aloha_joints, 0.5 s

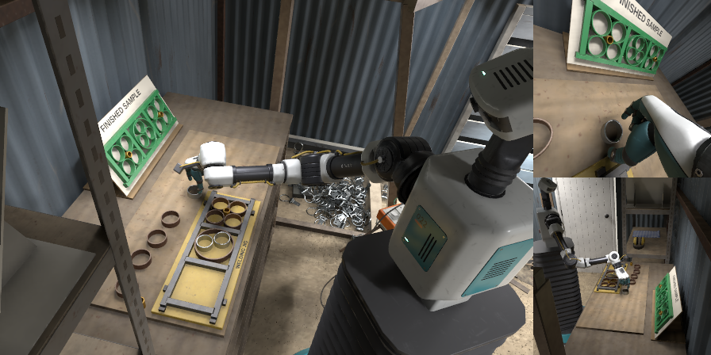R joints 8 47 82 11 -79 72, 408 -628 75, 1 -1 -100, 26 -96 1, 38, tips 15 10 125, 14 84 125, 6 44 74, -10 40 66, -21 39 59. Torso joints 442. Base. Camera 550 323 959, -29 -69 -66, -94 32 9
[0.140, 0.815, 1.430, 0.184, -1.379, 1.252, 0.40, 0.015, 0.010, 0.125, 0.014, 0.084, 0.125, 0.006, 0.044, 0.074, -0.010, 0.040, 0.066, -0.021, 0.039, 0.059, 0.442, 0.000, 0.000, 0.000]

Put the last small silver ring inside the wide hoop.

[0.169, 0.799, 1.353, 0.164, -1.323, 1.225, 0.40, 0.015, 0.010, 0.125, 0.014, 0.084, 0.125, 0.006, 0.044, 0.074, -0.010, 0.041, 0.066, -0.021, 0.039, 0.059, 0.442, 0.000, 0.000, 0.000]
